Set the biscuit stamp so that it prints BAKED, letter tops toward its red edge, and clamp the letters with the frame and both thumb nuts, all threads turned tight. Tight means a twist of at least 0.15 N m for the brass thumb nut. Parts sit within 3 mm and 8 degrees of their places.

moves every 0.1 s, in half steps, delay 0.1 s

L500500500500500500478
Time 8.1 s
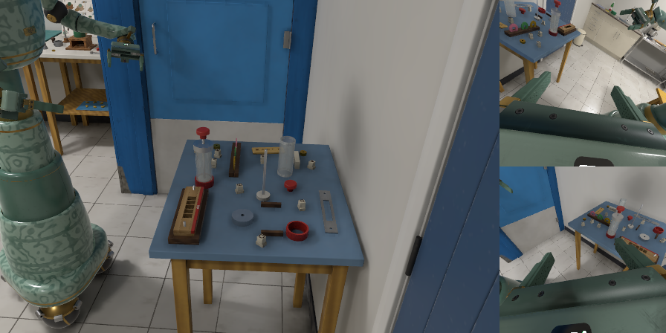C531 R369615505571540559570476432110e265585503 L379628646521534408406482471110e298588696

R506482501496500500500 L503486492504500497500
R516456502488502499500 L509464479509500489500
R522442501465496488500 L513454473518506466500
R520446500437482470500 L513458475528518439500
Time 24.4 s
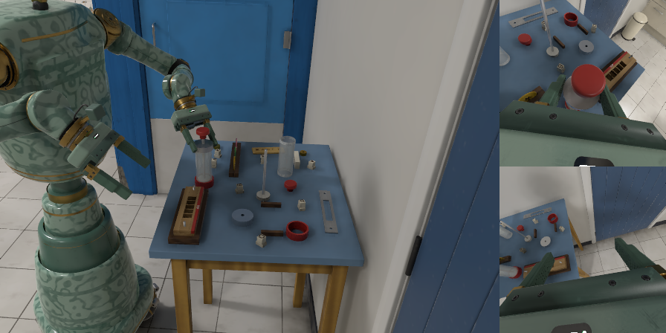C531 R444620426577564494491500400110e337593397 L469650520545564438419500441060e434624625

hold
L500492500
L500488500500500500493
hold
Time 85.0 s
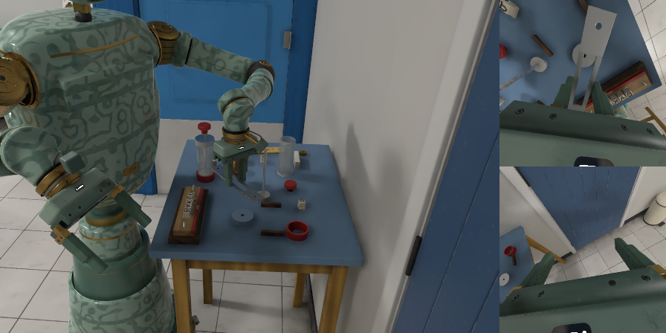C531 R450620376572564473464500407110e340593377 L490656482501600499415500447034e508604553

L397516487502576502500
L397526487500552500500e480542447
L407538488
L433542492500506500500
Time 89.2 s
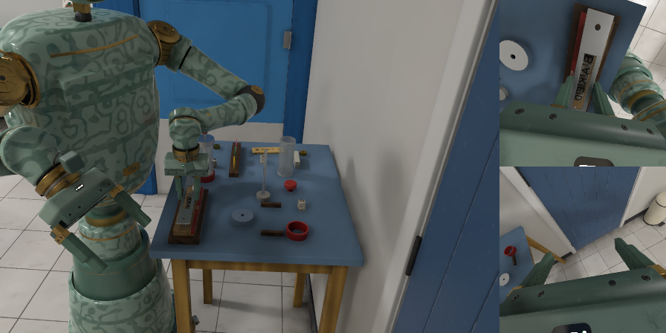C531 R450620376572564473464500407110e340593377 L460667479500600499400500501034e501618539

hold
hold
hold
L500504500493500505500
L500508500487500508500
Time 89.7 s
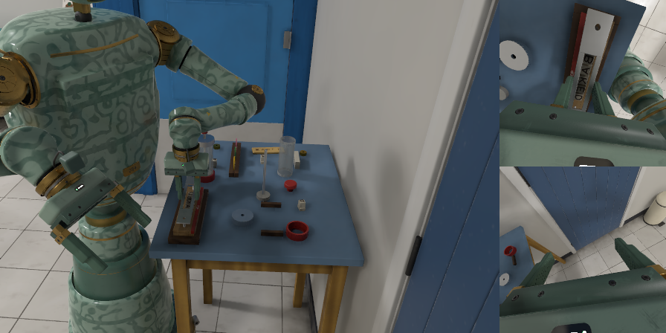C531 R450620376572564473464500407110e340593377 L460667479500600500400500502034e501618539

L500512502482500512500
L500512502482500512500
L500512502490500517500
L500508502496500520500
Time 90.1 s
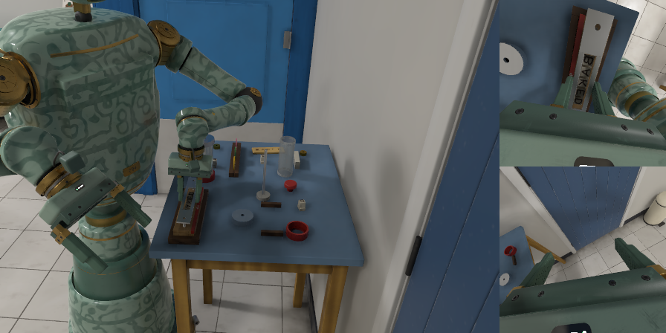C531 R450620376572564473464500407110e340593377 L460669479492599489400492502034e499623548

L498506500
L498504500
L496502500
L496500501
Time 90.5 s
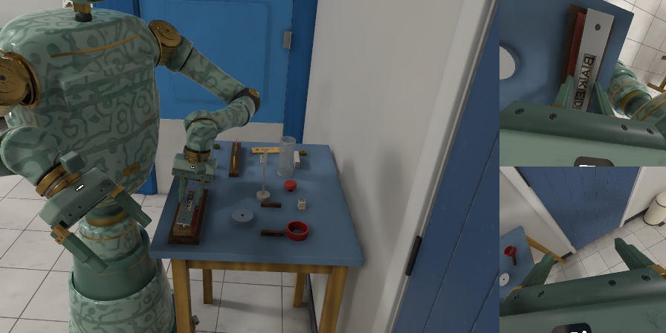C531 R450620376572564473464500407110e340593377 L460671479484598487401484502034e498625552

L496500501501500492500
L500502500500500482500
L502504498499500476500
L502504500499500476500
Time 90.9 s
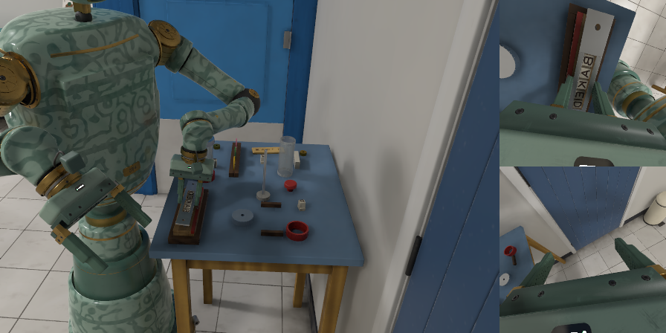C531 R450620376572564473464500407110e340593377 L460671479490599487401490502034e498625550

L500502500500500484500
hold
hold
L500498500
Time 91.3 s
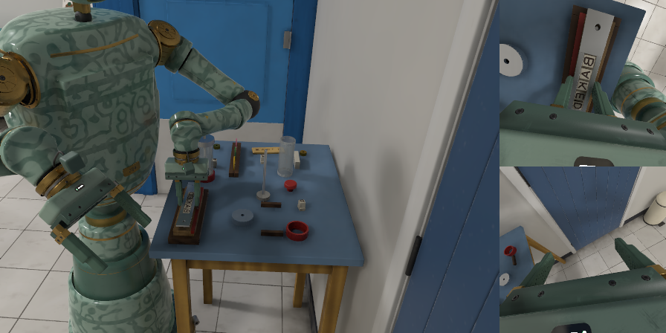C531 R450620376572564473464500407110e340593377 L460672479501599487400501502034e497625547

hold
L500504500
L500510500
L500512500
L500510500
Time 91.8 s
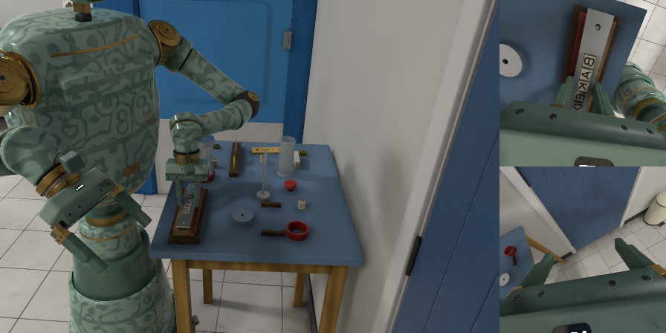C531 R450620376572564473464500407110e340593377 L460673479501599487400501502034e497626547

L500508500
hold
hold
L500490500
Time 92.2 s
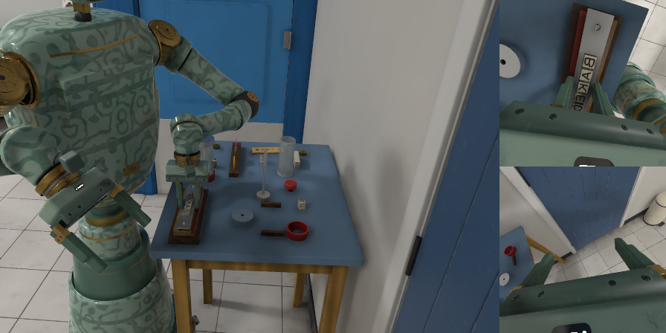C531 R450620376572564473464500407110e340593377 L460674479500599487400501502034e497626548

L500472502e507490493
L498464502
L498472500
L500484500
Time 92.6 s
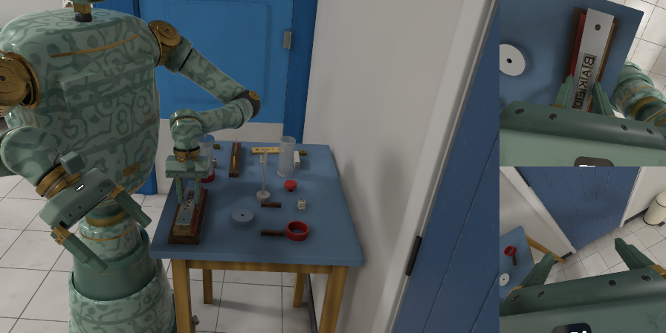C531 R450620376572564473464500407110e340593377 L460670479501599487400501502034e498624547

L500490500
hold
hold
hold
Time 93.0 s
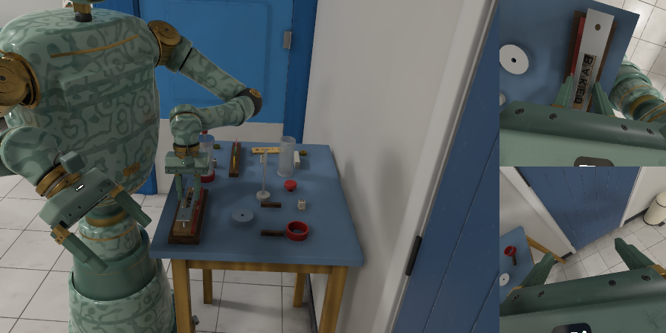C531 R450620376572564473464500407110e340593377 L460668479501599487400501502034e499623546

hold
L500506502499498510500
L500512502499498522500
L502514502501500526500
L500510502501500522500
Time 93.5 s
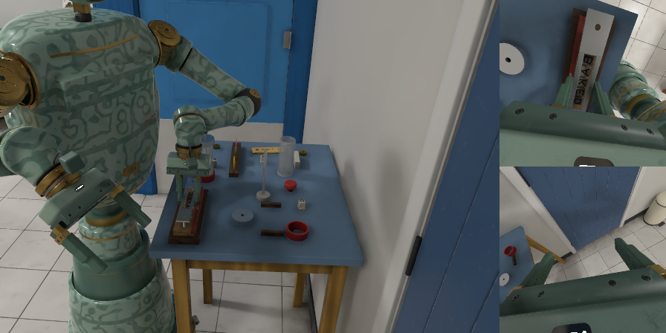C531 R450620376572564473464500407110e340593377 L460669479491599487400491501034e498624550

L500506500501500512500
L498502500
L496500501
L494500501
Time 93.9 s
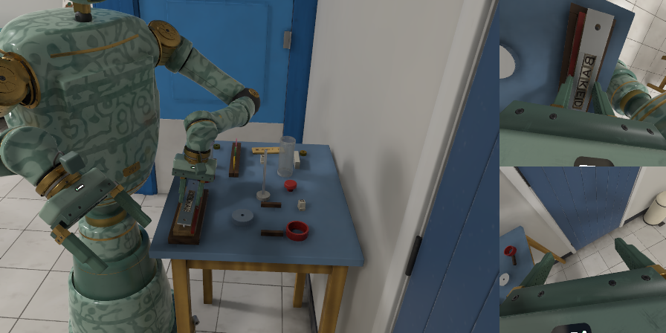C531 R450620376572564473464500407110e340593377 L460671479483598488401484501034e498625552

L498502500499500492500
L500502500498500482500
L502504500499500476500
L502504500499500476500
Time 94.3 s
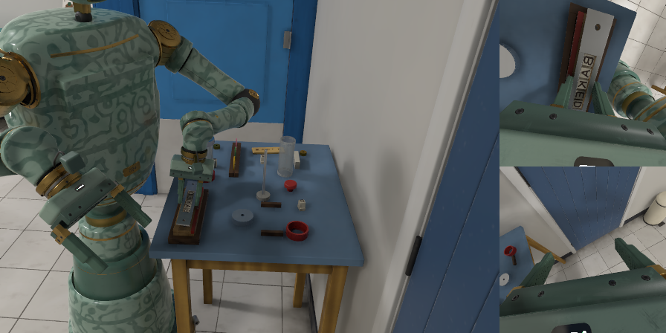C531 R450620376572564473464500407110e340593377 L460671479490599487401490502034e497625550

L500502500500500484500
L500500500
hold
hold
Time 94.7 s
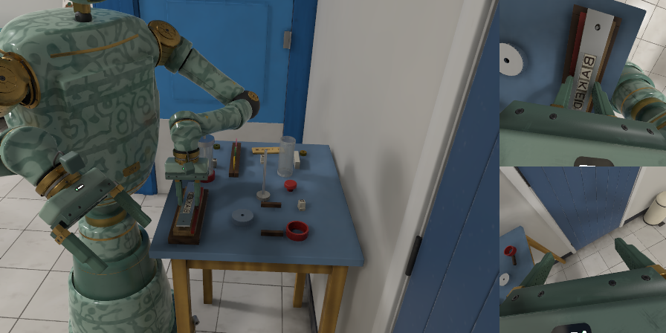C531 R450620376572564473464500407110e340593377 L460672479501599487400502502034e497625547

L500504500
L500510500
L500512502
L500510502
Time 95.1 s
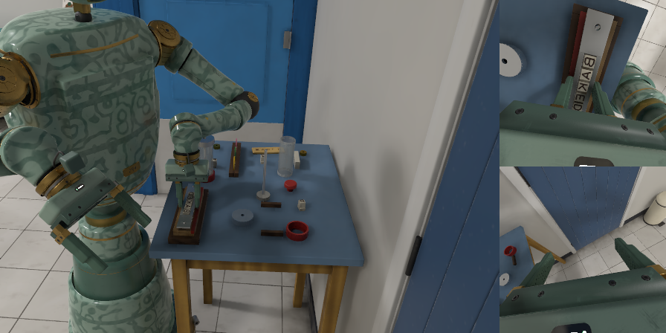C531 R450620376572564473464500407110e340593377 L460674479501599487400501502034e497626548

L500508502
hold
L500510502
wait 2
L500490502
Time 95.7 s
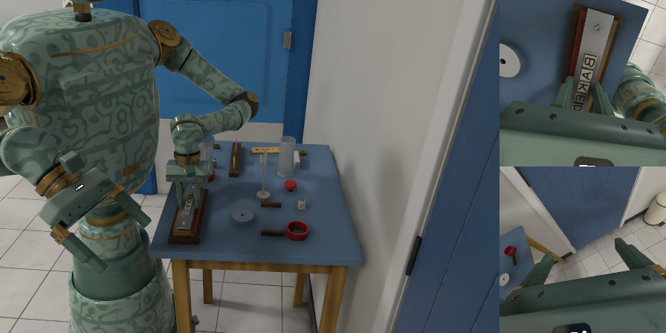C531 R450620376572564473464500407110e340593377 L460674479500599487400501502034e497626548

L500472502
L500464500e509486489
L498472500e505490493
L498484500e503494494
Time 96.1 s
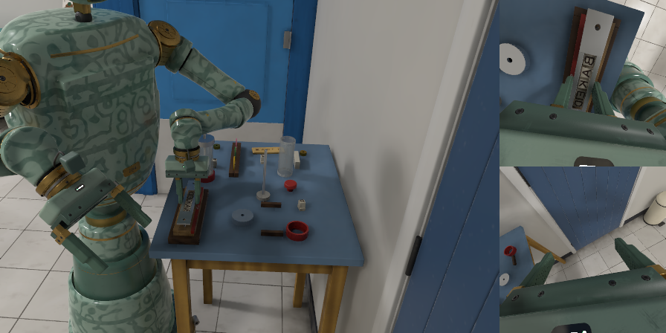C531 R450620376572564473464500407110e340593377 L460670479501599487400501502034e498624547

L500492500e502494496
L500496500
hold
hold
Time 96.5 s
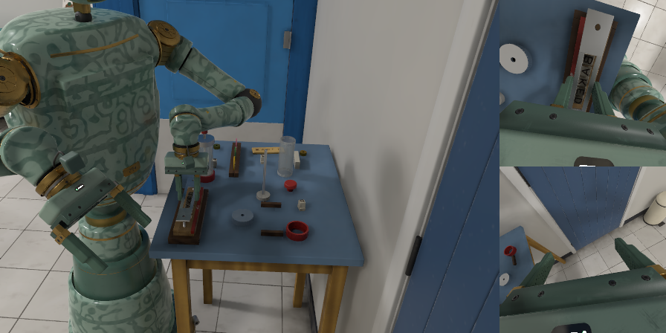C531 R450620376572564473464500407110e340593377 L460668479501599487400501502034e499623546

hold
L500504500499500510500
L502510498499500522500
L502512500501500526500
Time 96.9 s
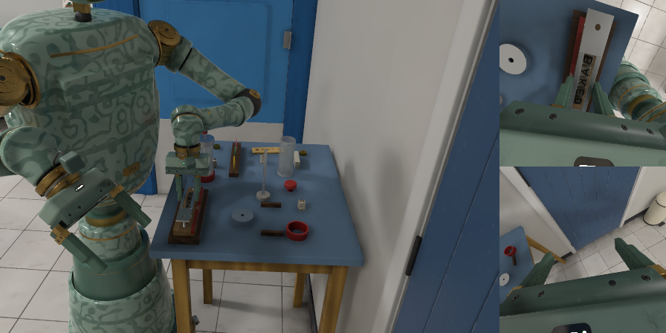C531 R450620376572564473464500407110e340593377 L460669479497599487400497502034e498624547

L500510502501500522500
L498506500500500514500
L498504500
L496502501
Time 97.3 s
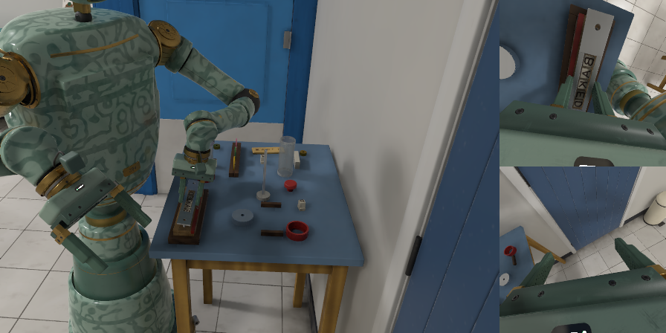C531 R450620376572564473464500407110e340593377 L460671479483598488401483502034e497625552

L496502501498500498500
L496502500497498490500
L498504500498498482500
L498506500499500478500
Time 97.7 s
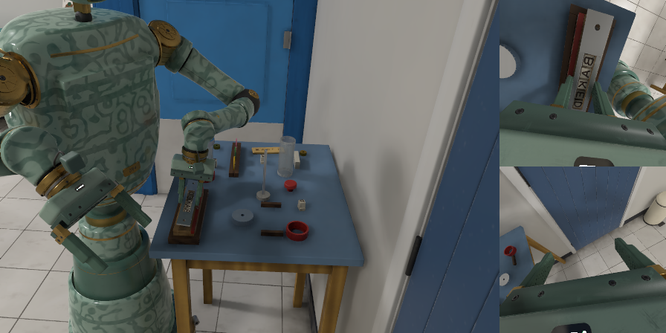C531 R450620376572564473464500407110e340593377 L460671479488598487401488501034e497625551

L500508500499500476500
L500506498498500484500
hold
hold
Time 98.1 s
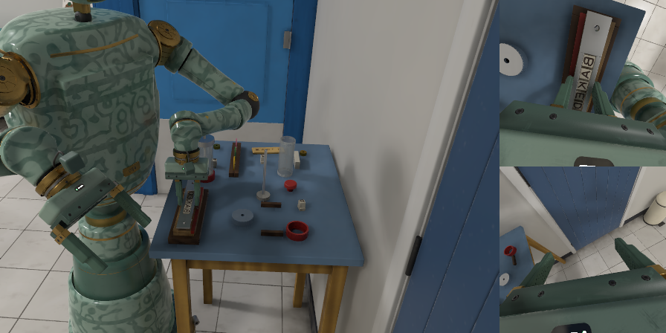C531 R450620376572564473464500407110e340593377 L460672479501599488400501501034e497625547

hold
L500506500
L500512500
L500516500
L500516500
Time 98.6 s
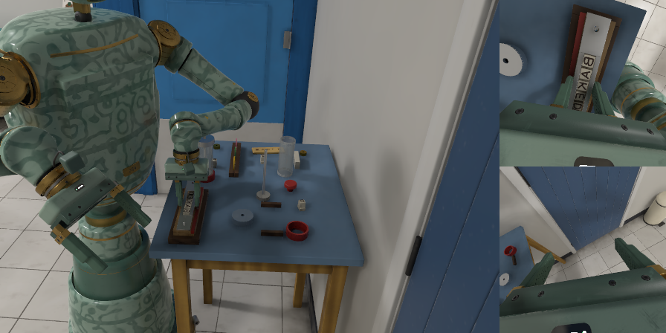C531 R450620376572564473464500407110e340593377 L460673479501599487400501502035e497626547

L500518500
L500520500
hold
hold
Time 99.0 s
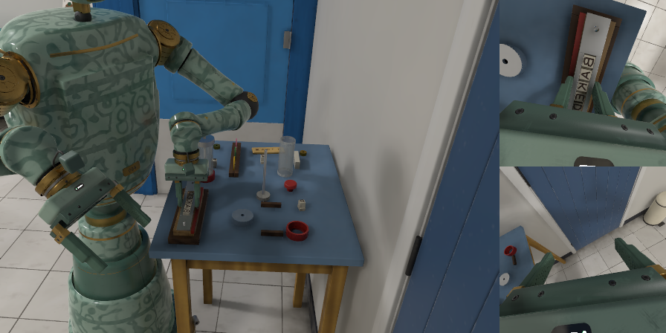C531 R450620376572564473464500407110e340593377 L460673479501599486400502502035e496626548

hold
L500492500
L500472500
L500466500
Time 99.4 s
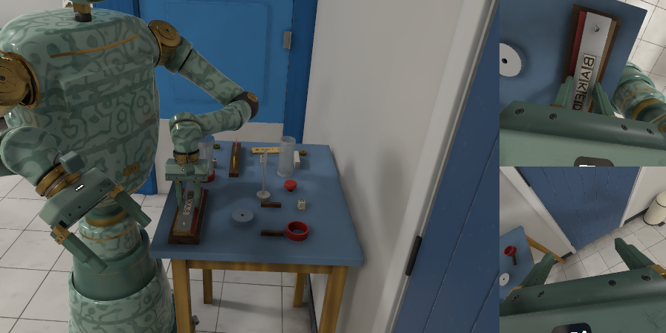C531 R450620376572564473464500407110e340593377 L460672479501599487400502501034e497626548

L500474500
L500486502
L500492500
hold
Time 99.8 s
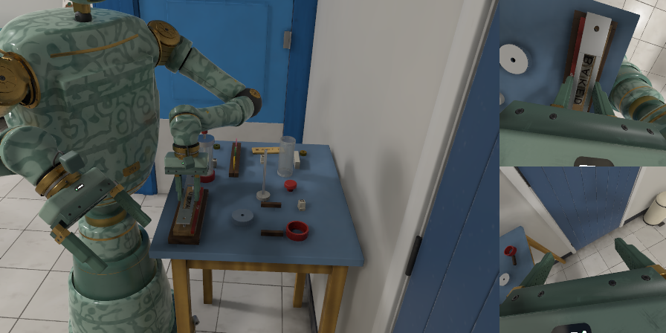C531 R450620376572564473464500407110e340593377 L460668479501599487400501501034e499623546

hold
hold
L500500502494500499500
L500502502486500496500e486520529
L500502502482500496500
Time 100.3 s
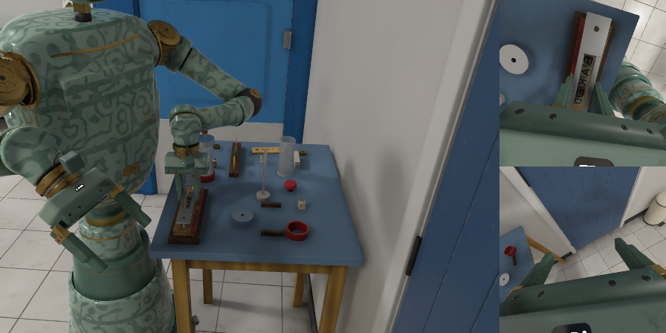C531 R450620376572564473464500407110e340593377 L460668479501599486400502501034e499623547

L500504502483500494500
L500506500490500487500
L500510500497500479500
L498510498499500476500
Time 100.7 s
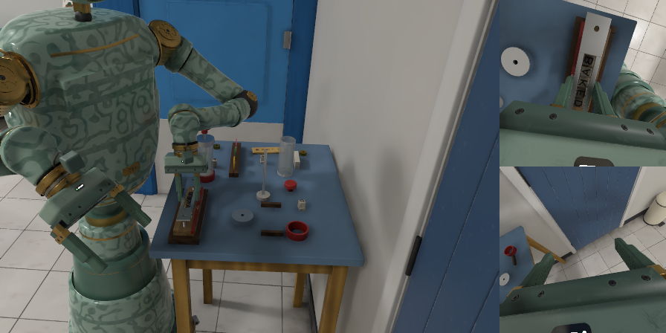C531 R450620376572564473464500407110e340593377 L460669479507597475400507501034e496627553

L498508500499500478500
L500504500500500486500
L502502502
L504502500
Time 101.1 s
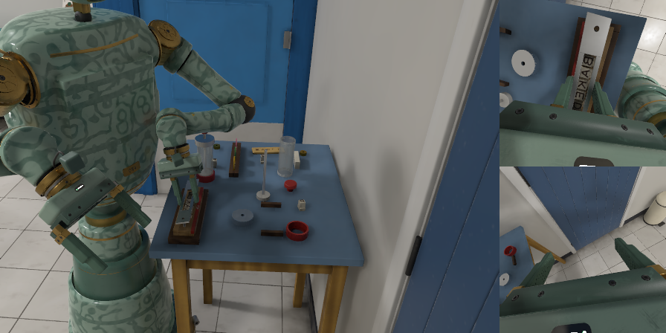C531 R450620376572564473464500407110e340593377 L460671479521594474402522501034e494630549

L504502500
L502502500501500508500
L498502502500500518500
L498506502501500524500
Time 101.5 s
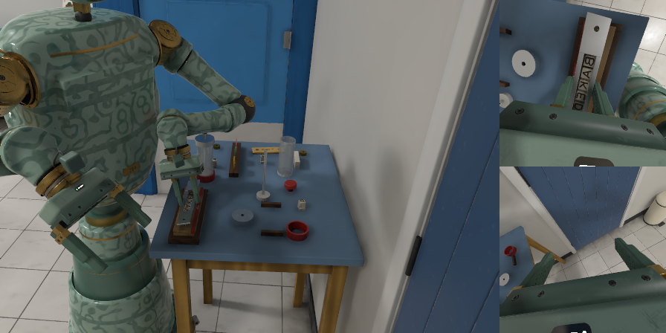C531 R450620376572564473464500407110e340593377 L461672479519595475402520501034e494629549

L496508501501502524500
L496506500500500516500
hold
hold
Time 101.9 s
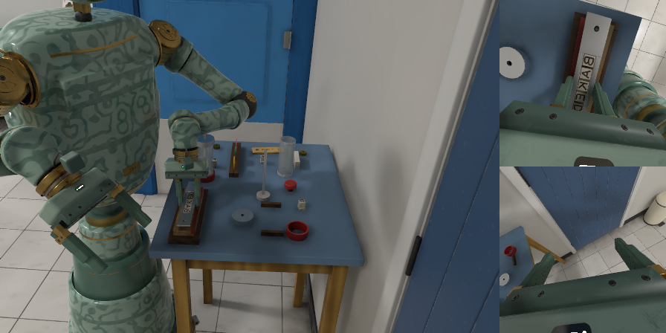C531 R450620376572564473464500407110e340593377 L460673479504597475400505501034e495628554

L500500502
hold
hold
L500498500500500500514
